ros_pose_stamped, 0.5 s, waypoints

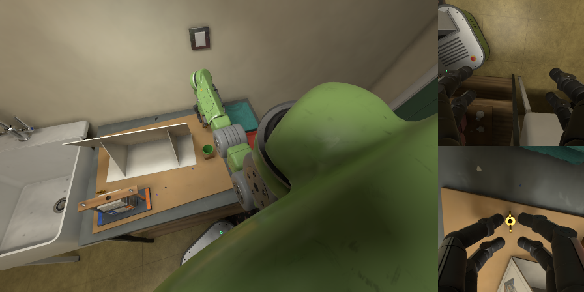R 562 -393 66, 0 0 -100, -98 19 0, 17, tips 18 -16 147, 18 17 147, -18 16 147, -18 -17 147. L 144 434 50, 0 0 -100, 42 91 0, 101, tips 18 58 147, 18 -58 147, -18 -58 147, -18 59 147. Base. Camera 83 -48 733, 39 -37 -84, -68 -73 0
right_pose: {position: {x: 0.5625, y: -0.3928, z: 0.0656}, orientation: {x: -0.635, y: 0.772, z: 0.000, w: 0.003}}
right_gripper: {position: 0.0171}
right_thumb: {thumb_x: 0.0181, thumb_y: -0.0164, thumb_z: 0.1465}
right_index: {index_x: 0.0184, index_y: 0.0167, index_z: 0.1467}
right_middle: {middle_x: -0.0184, middle_y: 0.0164, middle_z: 0.1466}
right_ring: {ring_x: -0.0184, ring_y: -0.0166, ring_z: 0.1469}
left_pose: {position: {x: 0.1439, y: 0.4340, z: 0.0499}, orientation: {x: -0.213, y: -0.977, z: 0.000, w: 0.001}}
left_gripper: {position: 0.1006}
left_thumb: {thumb_x: 0.0184, thumb_y: 0.0583, thumb_z: 0.1471}
left_index: {index_x: 0.0184, index_y: -0.0582, index_z: 0.1470}
left_middle: {middle_x: -0.0184, middle_y: -0.0578, middle_z: 0.1473}
left_ring: {ring_x: -0.0184, ring_y: 0.0586, ring_z: 0.1468}
base: {forward: 0.0000, left: 0.0000, turn_left: 0.000}

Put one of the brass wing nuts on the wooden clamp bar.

right_pose: {position: {x: 0.5644, y: -0.3901, z: 0.0282}, orientation: {x: -0.632, y: 0.775, z: 0.000, w: -0.001}}
right_gripper: {position: 0.0170}
right_thumb: {thumb_x: 0.0181, thumb_y: -0.0171, thumb_z: 0.1461}
right_index: {index_x: 0.0184, index_y: 0.0169, index_z: 0.1471}
right_middle: {middle_x: -0.0184, middle_y: 0.0164, middle_z: 0.1464}
left_pose: {position: {x: 0.1438, y: 0.4340, z: 0.0500}, orientation: {x: -0.213, y: -0.977, z: 0.001, w: 0.000}}
left_thumb: {thumb_x: 0.0184, thumb_y: 0.0581, thumb_z: 0.1471}
left_index: {index_x: 0.0184, index_y: -0.0586, index_z: 0.1469}
left_middle: {middle_x: -0.0184, middle_y: -0.0579, middle_z: 0.1472}
left_ring: {ring_x: -0.0184, ring_y: 0.0583, ring_z: 0.1468}
base: {forward: 0.0000, left: -0.0001, turn_left: 0.000}
